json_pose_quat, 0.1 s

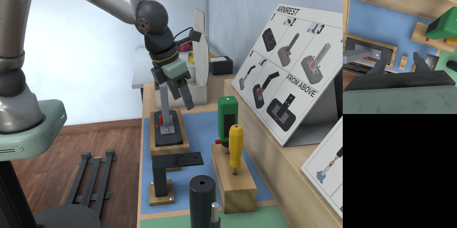R 593 -218 201, 28 12 -95, 34 -94 -2, 68. Camera 534 -879 485, 4 90 -44, 99 -8 -7
{"arm": {"position": [0.593, -0.218, 0.201], "rotation": [0.035, -0.974, -0.170, -0.148], "gripper": 0.068}}

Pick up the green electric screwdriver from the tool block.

{"arm": {"position": [0.611, -0.248, 0.232], "rotation": [0.019, -0.985, -0.096, -0.145]}}
